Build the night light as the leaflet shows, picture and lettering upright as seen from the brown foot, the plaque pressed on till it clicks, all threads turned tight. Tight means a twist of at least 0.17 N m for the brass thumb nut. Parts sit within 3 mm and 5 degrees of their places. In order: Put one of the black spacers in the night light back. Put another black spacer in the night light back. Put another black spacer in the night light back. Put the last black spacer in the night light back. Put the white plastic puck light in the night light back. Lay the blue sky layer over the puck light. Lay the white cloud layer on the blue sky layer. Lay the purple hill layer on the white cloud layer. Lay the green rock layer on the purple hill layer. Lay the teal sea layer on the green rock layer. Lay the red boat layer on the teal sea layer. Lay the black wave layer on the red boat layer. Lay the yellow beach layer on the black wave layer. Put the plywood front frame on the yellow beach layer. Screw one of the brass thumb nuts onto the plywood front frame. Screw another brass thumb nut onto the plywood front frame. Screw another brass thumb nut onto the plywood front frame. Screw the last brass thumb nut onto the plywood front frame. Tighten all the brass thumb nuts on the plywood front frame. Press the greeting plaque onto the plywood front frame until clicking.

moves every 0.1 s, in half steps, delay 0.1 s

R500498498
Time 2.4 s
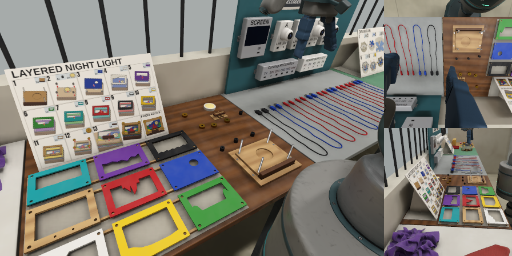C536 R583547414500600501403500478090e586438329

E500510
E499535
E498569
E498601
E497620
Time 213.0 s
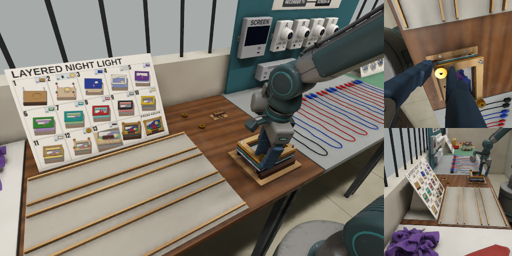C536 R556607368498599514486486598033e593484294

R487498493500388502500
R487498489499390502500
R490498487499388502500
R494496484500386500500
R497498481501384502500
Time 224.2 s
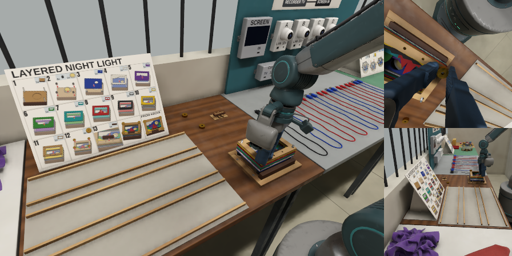C536 R555607362489599491427486433022e590484300

R495500511500622500500
R497500512500620500500
R500500510500618498500
R502500510502616498500
R504500509502612499500
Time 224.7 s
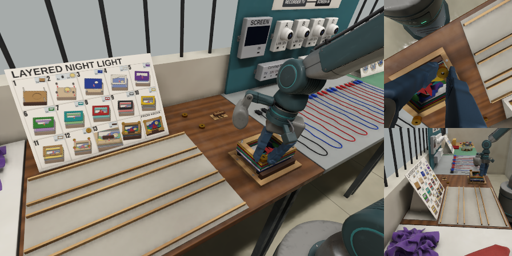C536 R554607365487599505407486535022e593484295

R508500507502612499500
R509500505502612499500
R512500505501610498500
R512500502501610498500
R513498500502612499500
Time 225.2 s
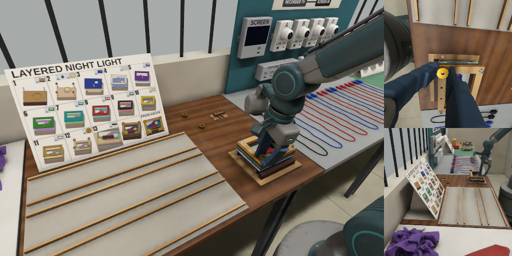C536 R556607367498599514482486597022e594484293

R512498497502616498500
R513498494502614498500
R509498495501576497500
R503498498502530499500
R502498499
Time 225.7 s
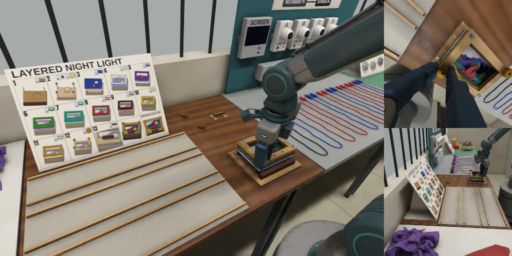C536 R559607366509599510562486577022e592484296

hold
R502498499502500499511
hold
hold
R502498499500500500500
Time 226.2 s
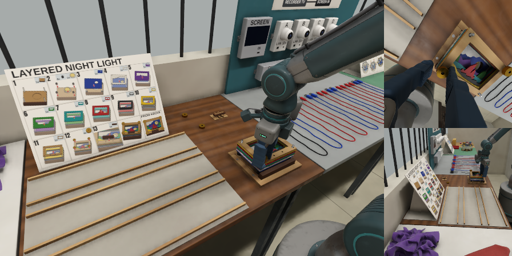C536 R559607366510599511562485577033e592484297

hold
R502496499
R503494500
R504494502
hold
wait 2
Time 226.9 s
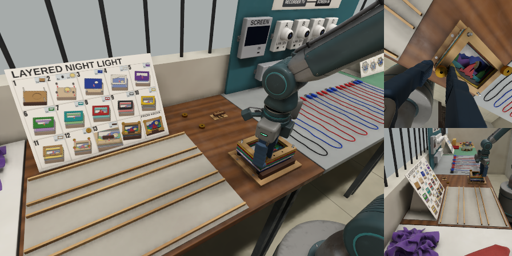C536 R559607367509599511562486577033e592484296

R499474498
R498450501500496500504
R492448509500478500500
R482462522500458500500
R471482538498432501500
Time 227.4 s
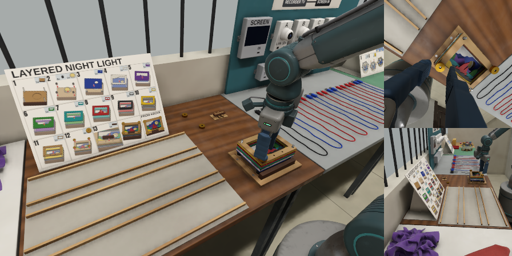C536 R558598368508599512554485583037e594484292

R463498547498414501500
R458506551501404502500
R458506550500402502500
R460506549500402502500
R458506551500404502500
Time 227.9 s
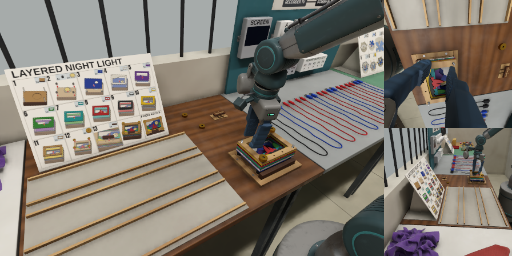C536 R548598381498599513477486596037e589484301

R458506549501404503500
R458506548501402503500
R460506547500402503500
R460506548500402503500
R461506549501404502500
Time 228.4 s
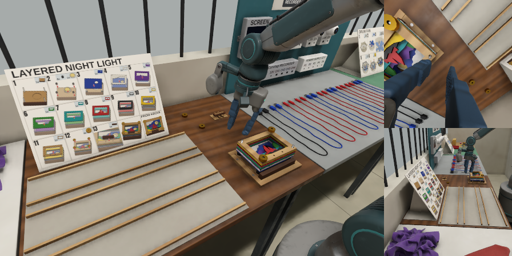C536 R537601395488599506411486543037e582487317

R461506549501404502500
R462506548500402502500
R462506548500402502500
R463506548500404502500
R463506548499404502500
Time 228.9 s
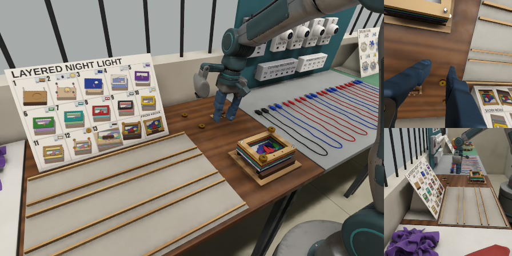C536 R526603408487599494411486457037e573494335

R463506550500404500500
R464506548502406501500
R470508540501418502500
R480512530501434502500
R488532518500460500500
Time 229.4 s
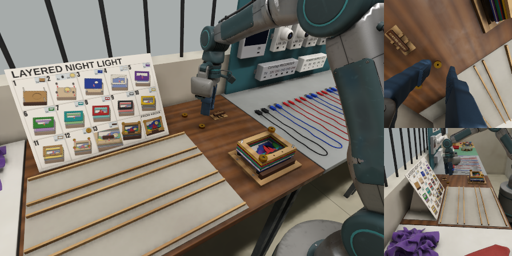C536 R517605421496599487470486406037e563505350

R494546510500484500500
R498536502
R502514500
R502502498
hold
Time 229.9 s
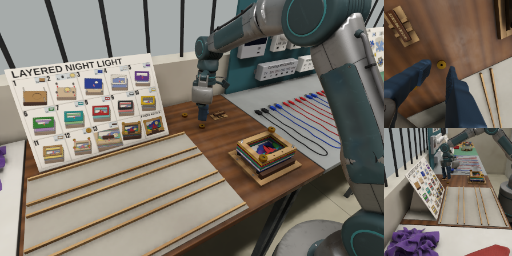C536 R515613423497599486482486403037e559510355

hold
hold
R501516496
R501534496
R501542496
R502538498
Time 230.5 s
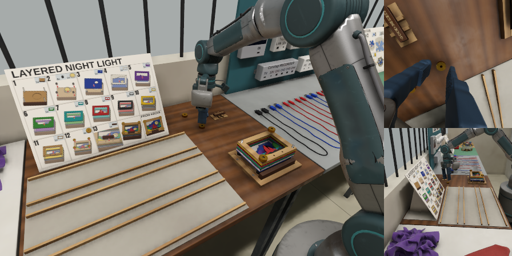C536 R515617422497599486482486403037e558511356

R502530500
R502520502
R502508502
hold
hold
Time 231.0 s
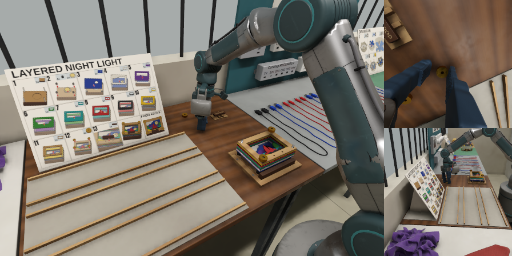C536 R515624422497599486482486403036e557514359

R502500498500500500463
hold
hold
hold
hold
hold
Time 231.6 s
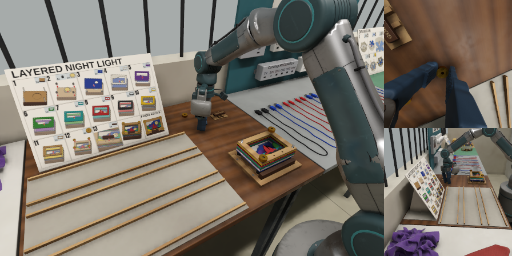C536 R515625422497599486482486403023e557514358

hold
hold
R504472497
R507448495500494500500
R519440482500470502500
R533448466500442502500
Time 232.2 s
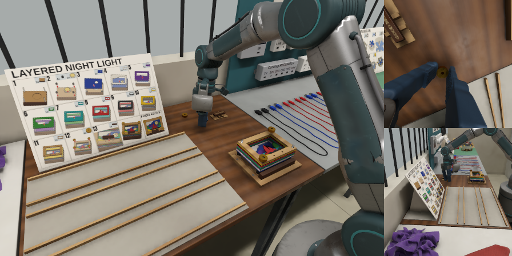C536 R516618422498599486486486402023e558512357

R544454452500422500500
R552458442498408498500
R554462439498404498500
R554462441498402499500
R556460442498402499500
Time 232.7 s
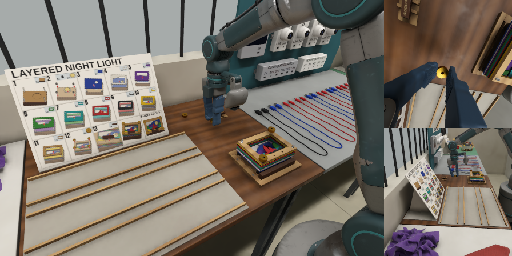C536 R528608408507599489558487420023e564501344

R554462441498402499500
R554462442499402498500
R553462442500402500500
R551462444500406500500
R548466446500412500500
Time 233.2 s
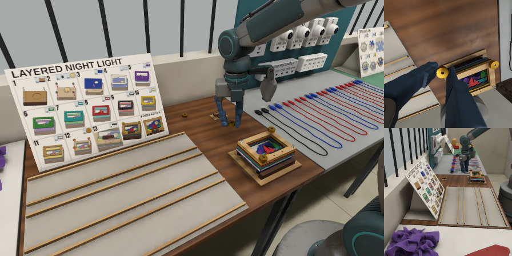C536 R542598393514599500599486496023e575490324

R538486458498430498500
R526506473498454498500
R513514487498476499500
R504506495
R501502498
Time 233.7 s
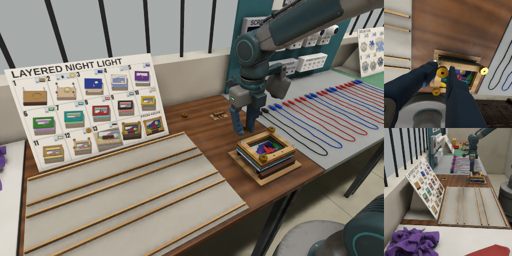C536 R549597385513599505590486541023e583486312

hold
hold
hold
R502510496
R502522496
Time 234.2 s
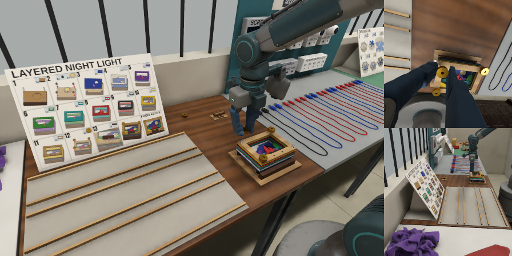C536 R548598386513599505590486541023e582486312

R499528497
R499528497
R502522496
R501514498
R501508498
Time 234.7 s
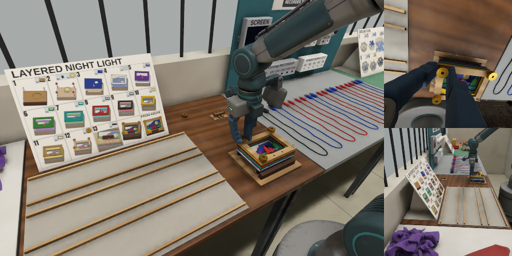C536 R548605385513599505590486541023e580487315

R501508498
R501504498
hold
hold
R501500492500550500500
R502500486501600498500
